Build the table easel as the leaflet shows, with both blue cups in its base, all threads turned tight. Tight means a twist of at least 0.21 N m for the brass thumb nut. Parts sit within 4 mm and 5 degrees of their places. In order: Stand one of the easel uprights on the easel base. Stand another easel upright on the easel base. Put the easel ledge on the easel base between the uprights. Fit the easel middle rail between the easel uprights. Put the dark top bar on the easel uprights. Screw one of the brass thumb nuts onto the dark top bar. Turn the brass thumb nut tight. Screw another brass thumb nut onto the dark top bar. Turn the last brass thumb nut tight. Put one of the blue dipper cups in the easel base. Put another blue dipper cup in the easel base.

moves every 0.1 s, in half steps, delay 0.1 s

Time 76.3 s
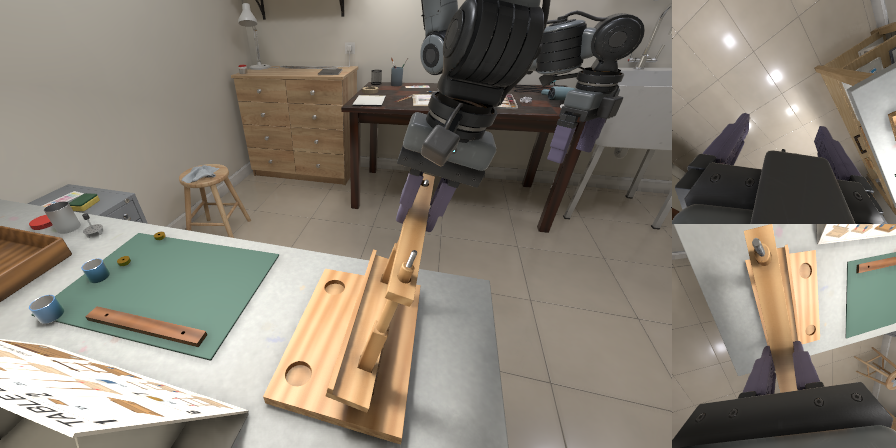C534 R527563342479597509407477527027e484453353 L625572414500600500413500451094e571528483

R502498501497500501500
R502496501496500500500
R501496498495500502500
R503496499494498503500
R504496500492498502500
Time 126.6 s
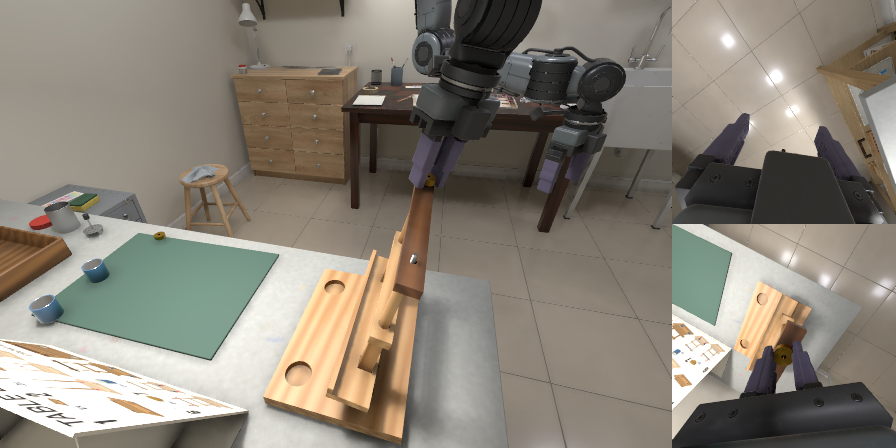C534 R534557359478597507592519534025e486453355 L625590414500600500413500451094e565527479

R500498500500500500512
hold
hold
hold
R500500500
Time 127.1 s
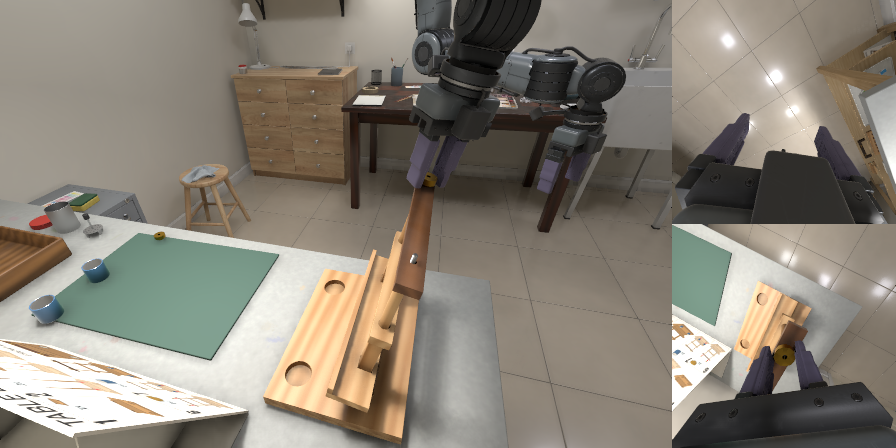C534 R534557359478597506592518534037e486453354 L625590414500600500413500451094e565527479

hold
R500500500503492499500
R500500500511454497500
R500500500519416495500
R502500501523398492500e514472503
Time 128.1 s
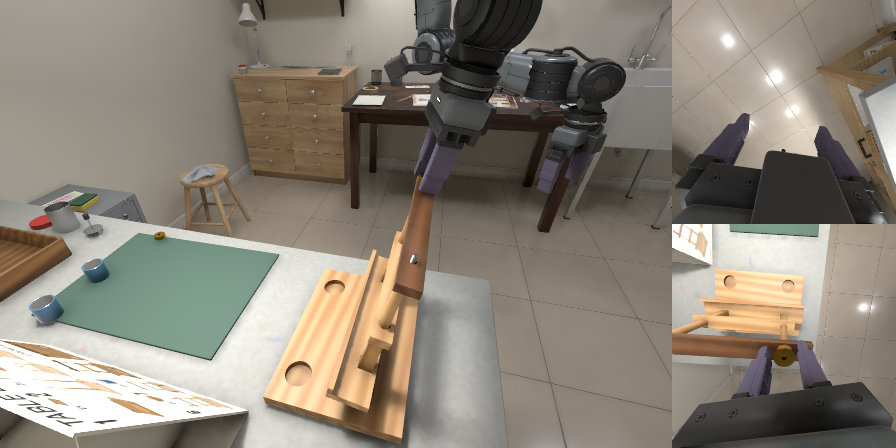C534 R534557359478597507485490598037e490444356 L625590414500600500413500451094e565528479

R500500500523394492500e498500499
R498502499523396492500e498500499
R502500501525396493500e503500499
R500498500522396494500e501502498
R500500500523394492500e498502499
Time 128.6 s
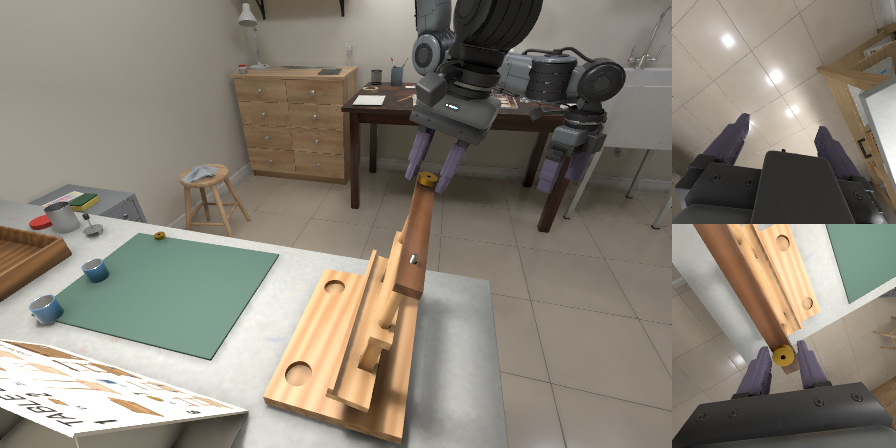C534 R534557359478597507413477545037e490444356 L625590414500600500413500451094e565528479

R500500500525394493500e503496502
R500500500525394493500e503500499
R500500500523396492500e495506497
R498500499523396492500
R500500500523394492500e501498498
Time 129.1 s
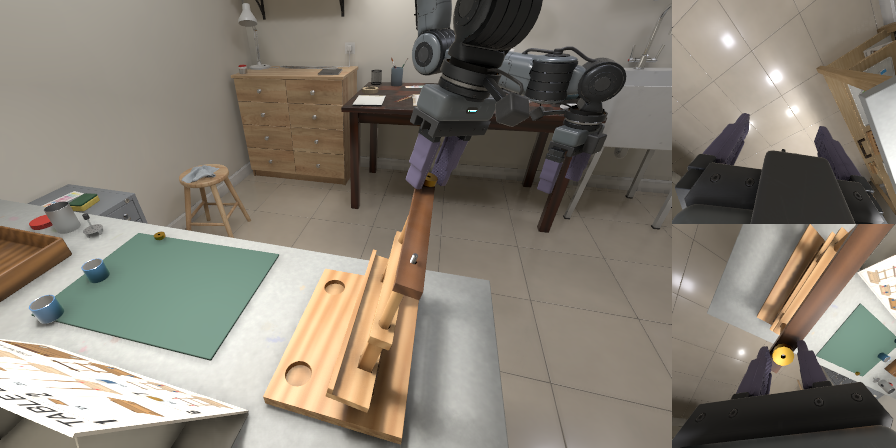C534 R534557359478597507417485446037e490444356 L625590414500600500413500451094e565528479

R503498499523394492500e499502497
R500500500525396493500e502498501
R500500500525394493500e503498499
R500500500523394492500e497502501
R500500500523396492500e497504496
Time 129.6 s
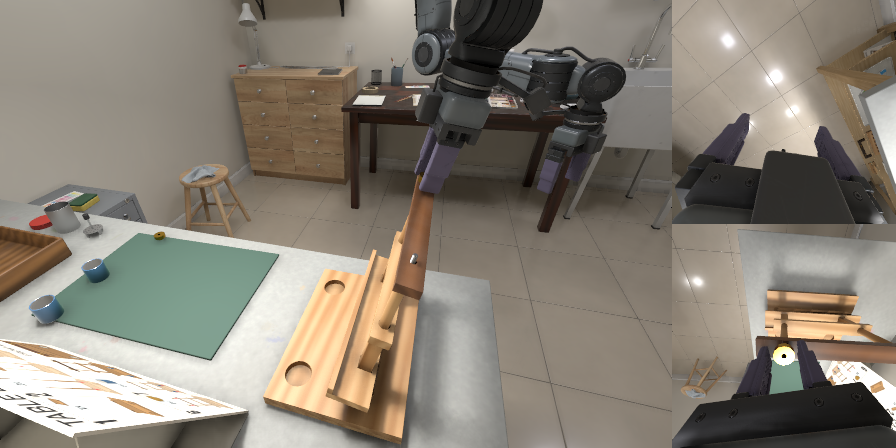C534 R534557359478597507504508400037e490444356 L625590414500600500413500451094e565528479

R498500499524396495500e502504501
R500500500524396495500
R502500501523402492500e500498500
R500498500515440494500
hold
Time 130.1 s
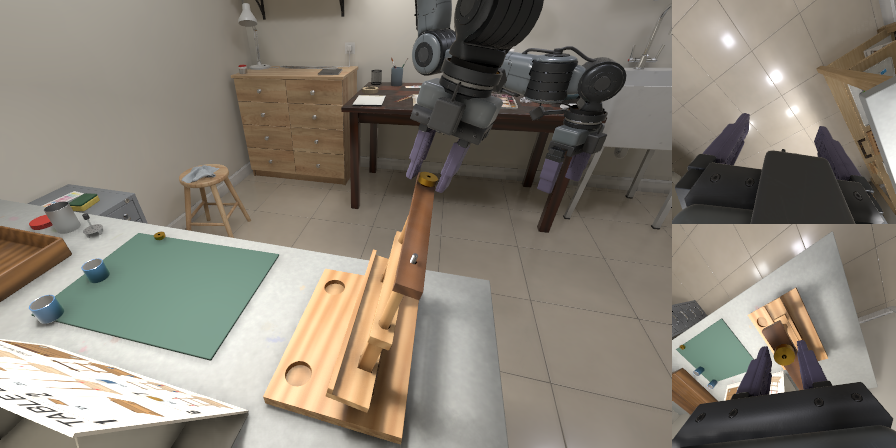C534 R534557359478597507584522450037e490444356 L625590414500600500413500451094e565528479

R500500500500496500500
hold
hold
R500500500500502500492
hold
hold
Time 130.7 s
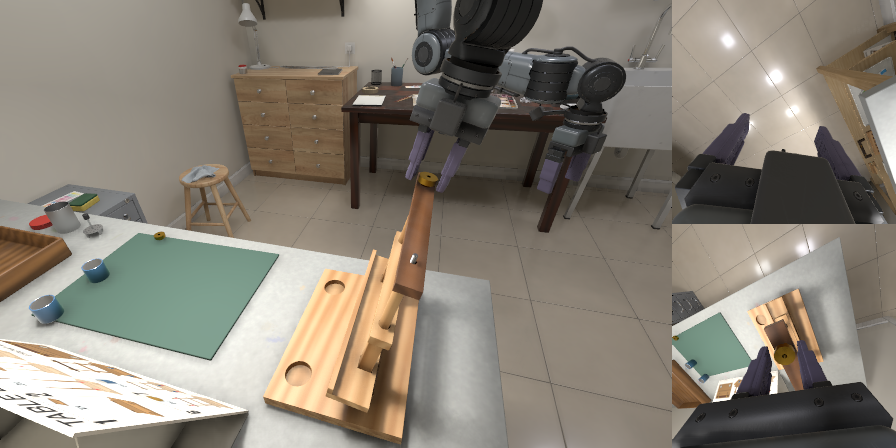C534 R534557359478597507584522451037e490443356 L625590414500600500413500451094e565528479

R498500499500500500492
hold
R500502500500500500492
hold
R500500500500500500492
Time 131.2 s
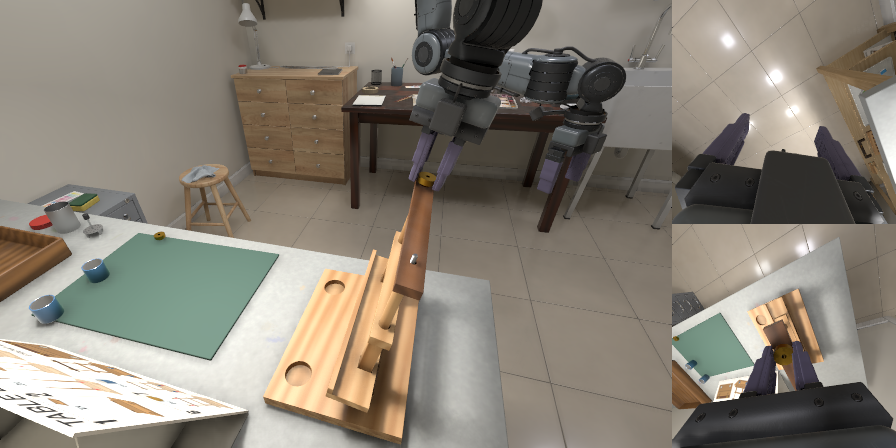C534 R534557359478597507584522451026e490443356 L625590414500600500413500451094e565528479

R499500502497508501500
R500502500489544503500
R500502500481584505500
R500502500477602508500
R500500500477606508500
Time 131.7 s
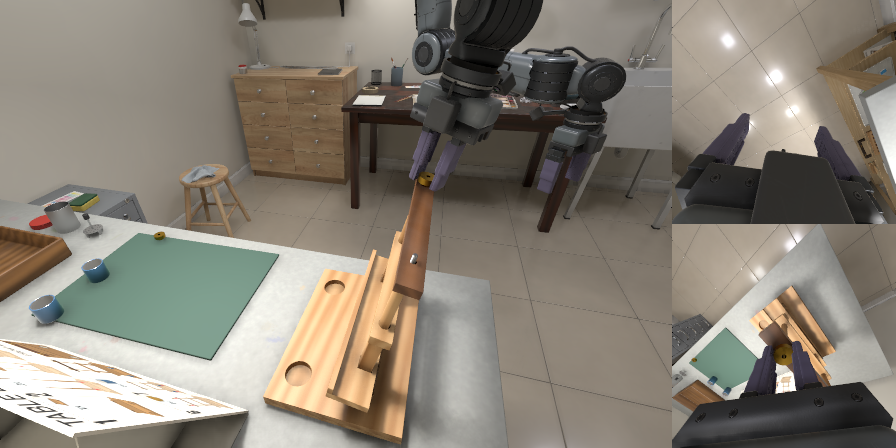C534 R534557359478597507563519424025e489446355 L625590414500600500413500451094e565528479

R498500499475606507500e493514496
R498502499475606507500e494506499
R500502500477606508500e502502501
R500500500477604508500
R499500502477604508500e498506499
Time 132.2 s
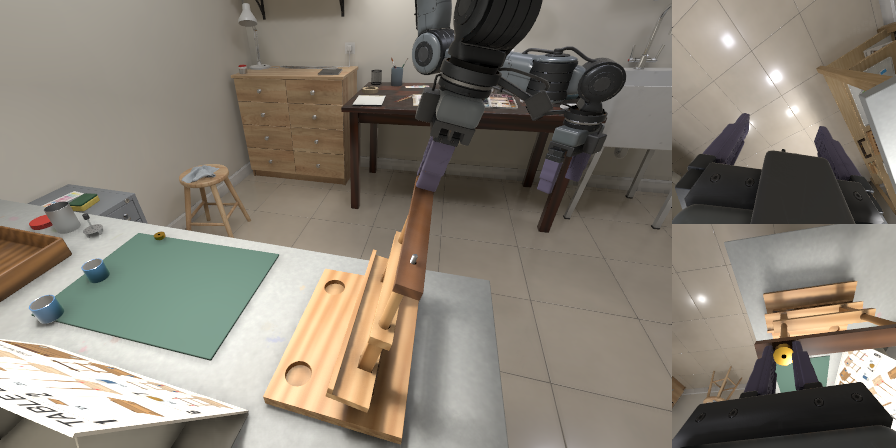C534 R534557359478597507466499406025e487450355 L625590414500600500413500451094e565527479

R499500502477606508500e504496500
R499500502477606508500e504496500
R499500502477604508500e502496501
R500502500477604508500e503498502
R500502500477606508500e503498502
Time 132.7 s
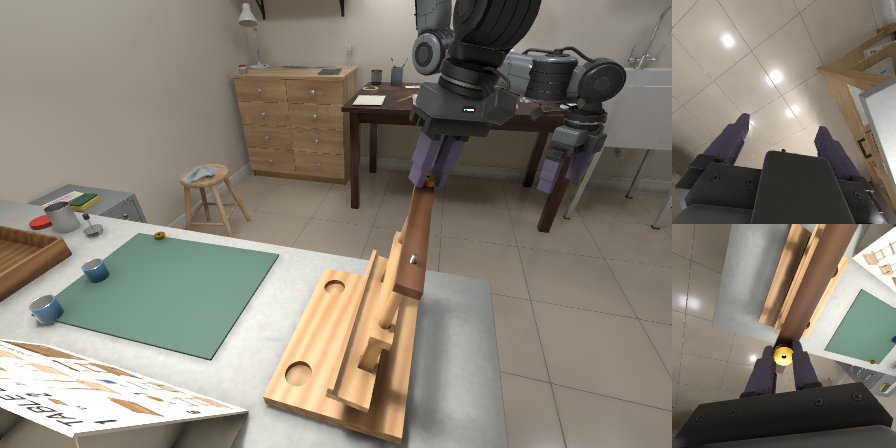C534 R534557359479597507403479491025e487450355 L625590414500600500413500451094e565528479

R500500500477606508500
R499500502477606508500e503506499
R500500500477606508500e503496502
R500500500477606508500e502500501
R499500502477606508500e502496501
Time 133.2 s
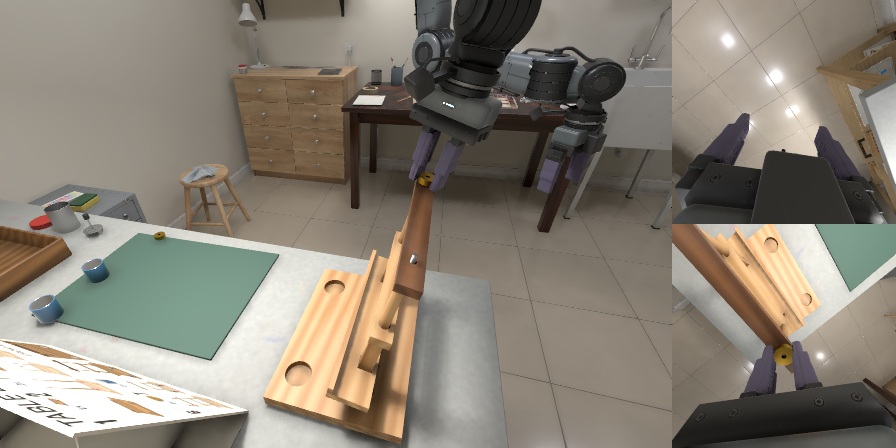C534 R534557359478597507437481575025e487450355 L625590414500600500413500451094e565527479

R499500502477604508500e500502500
R500500500477604508500e502502501
R500500500477606508500e502500501
R500500500477606508500e500504500
R499500502477606508500e494512499
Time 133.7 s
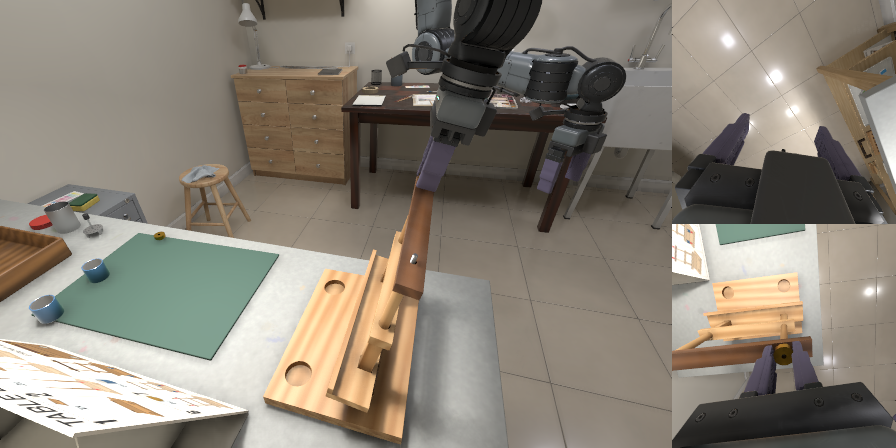C534 R534557359478597506542503591025e487451355 L625590414500600500413500451094e565528479

R500500500477606508500
R500500500478598506500
R500500500486560504500
hold
hold
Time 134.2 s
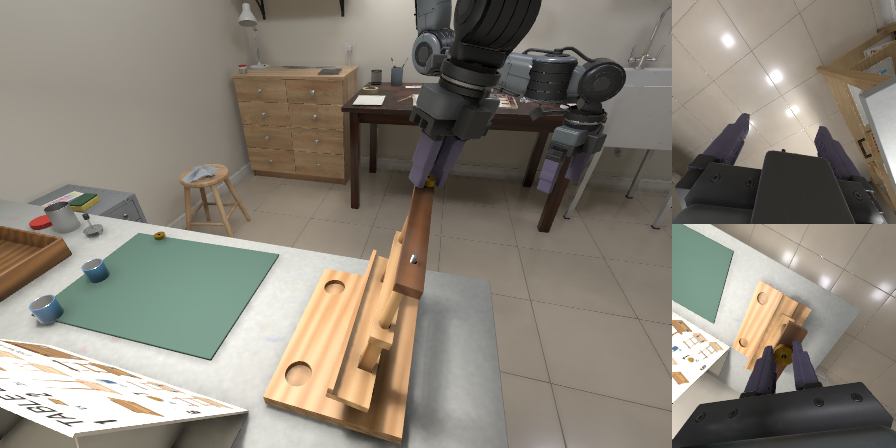C534 R534557359478597506592518535025e485455354 L625590414500600500413500451094e565528479

R500500500500500500500
R500500500500500500512
hold
hold
hold
R500500500503492499500e504492500
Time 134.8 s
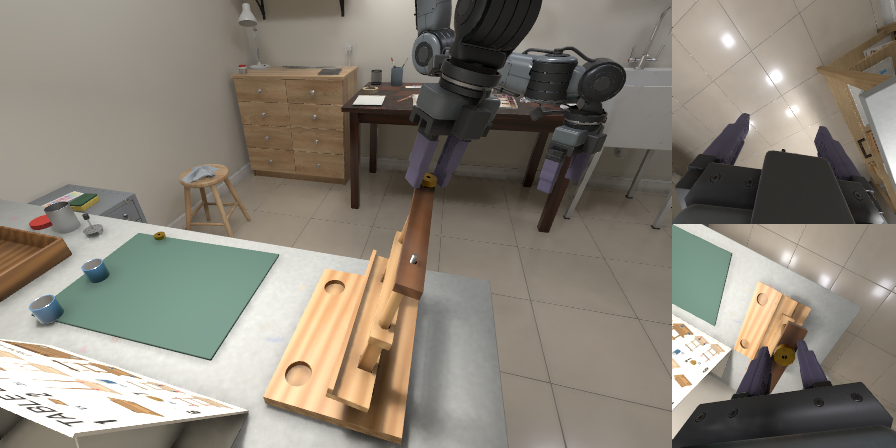C534 R534557359478597507592518534037e485455354 L625590414500600500413500451094e565528479

R500500500511456497500
R500500500519416495500
R500500500523398492500e508474502
R500500500523394492500
R500500500523396492500
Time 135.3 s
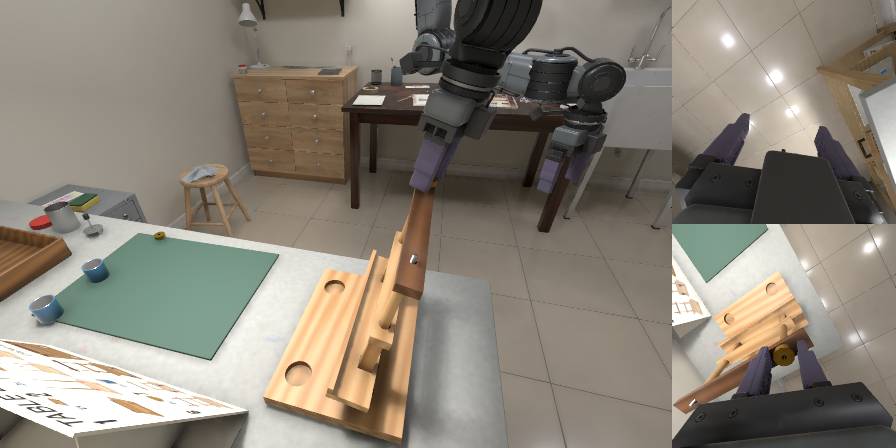C534 R534557359478597507553506585037e487451355 L625590414500600500413500451094e565528479

R500500500523396492500e513470505
R500498500525394493500
R500498500524396495500e510488506
R500500500523396492500
R500500500523394492500e501498498
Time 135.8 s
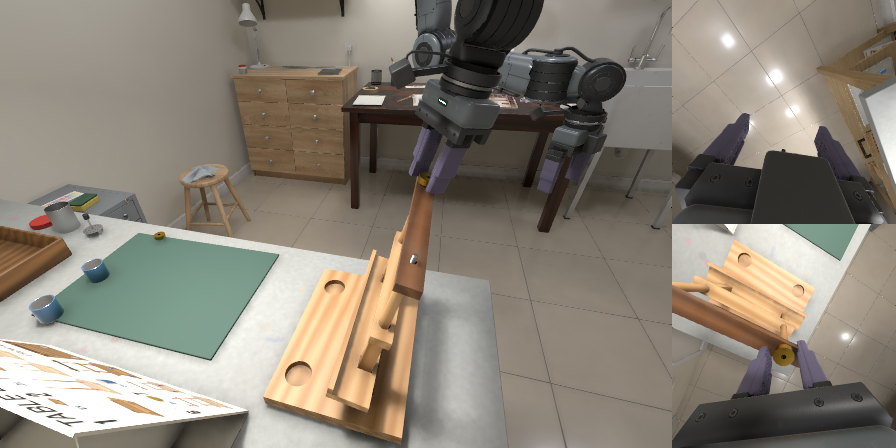C534 R534557359478597507456484588037e490445356 L625590414500600500413500451094e565528479

R500500500523394492500e499502497
R500502500525396493500e501504498
R500500500525396493500e501502498
R500498500523396492500e497502498
R500498500523394492500
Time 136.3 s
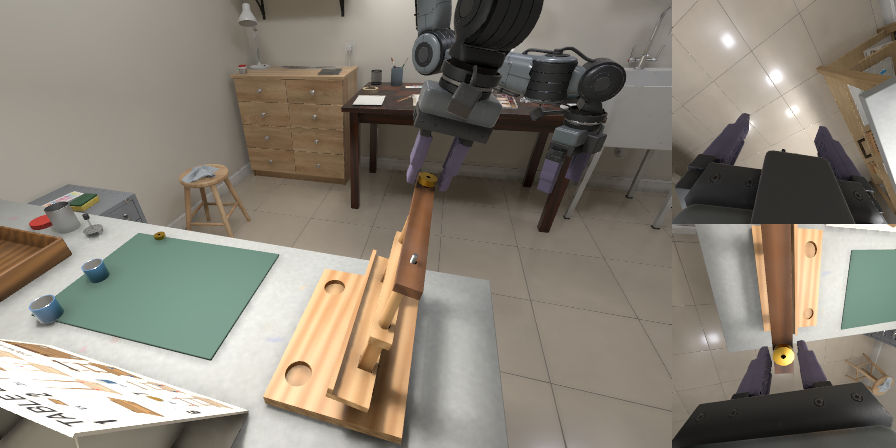C534 R534557359478597507403478504037e490444356 L625590414500600500413500451094e565528479

R500500500523394492500e501498498
R500500500523396492500
R498500499525396493500e501500498
R501500498523394492500e497506498
R500502500523394492500e497504501
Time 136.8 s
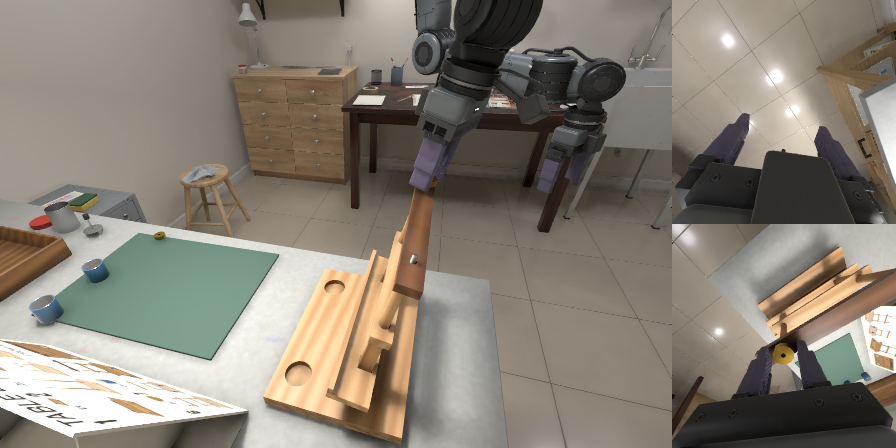C534 R534557359479597507455496411037e490444356 L625590414500600500413500451094e565527479

R499500502522396494500e502500501
R500498500524396495500e503502502
R500500500525394493500e501500498
R500500500526394491500e497500496
R500500500525396493500e500502500
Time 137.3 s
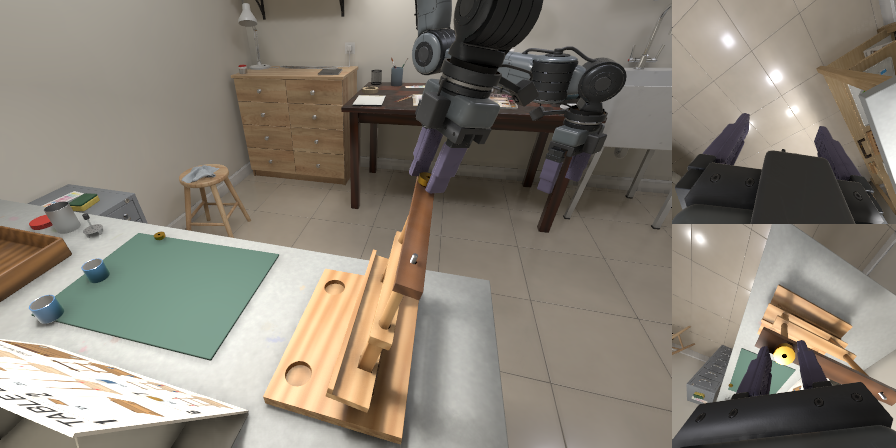C534 R534557359478597507543516411037e490444356 L625590414500600500413500451094e565528479

R501500498522404494500e504496500
R500500500512440495500 Le499498502
R500498500504480497500
hold
hold
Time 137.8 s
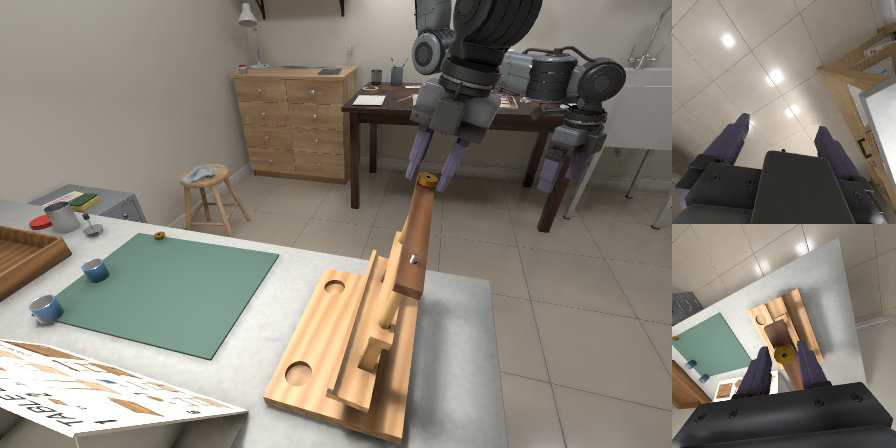C534 R534557359478597506584522451037e491443356 L625590414500600500413500451094e565528479

R499500502500500500463
R500500500
hold
hold
hold
hold
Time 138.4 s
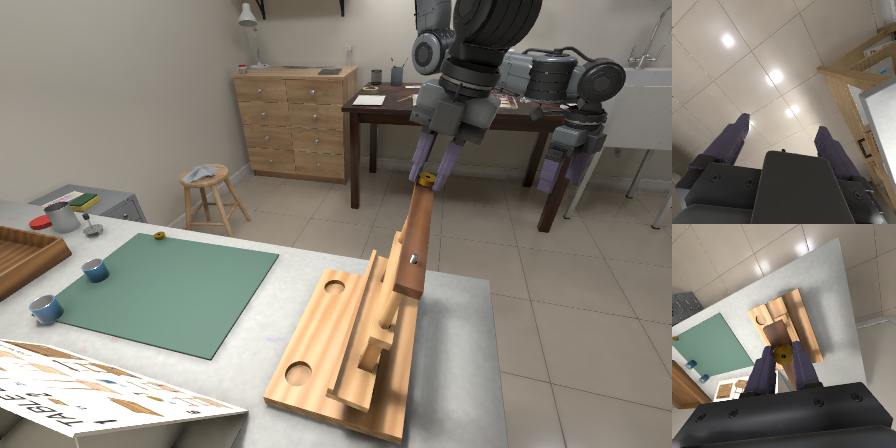C534 R534557359478597507584522451025e491443356 L625590414500600500413500451094e565528479

R499500502500502500500
R497500501497514501500
R495500502493528501500
R494498503493534501500
R494498503491540500500
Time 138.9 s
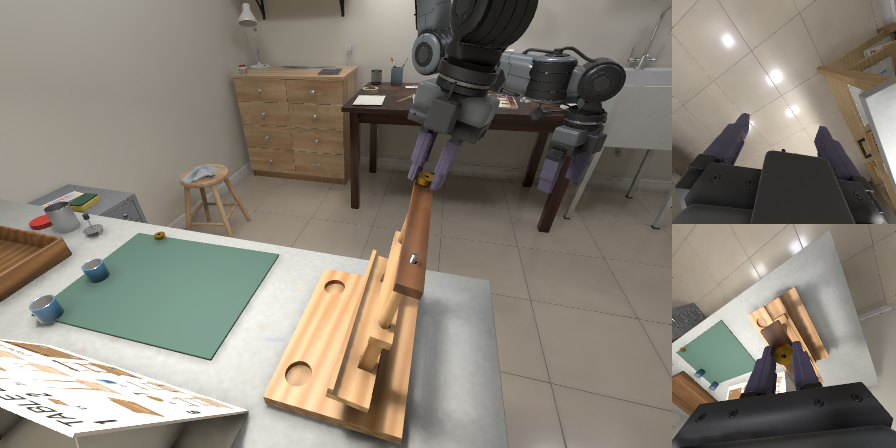C534 R533557359480598506574519436025e488444355 L625590414500600500413500451094e565528479

R495500502487566502500
R498500499483590506500
R500500500480600507500
R499500502480602507500
R500500500481604505500e495512497
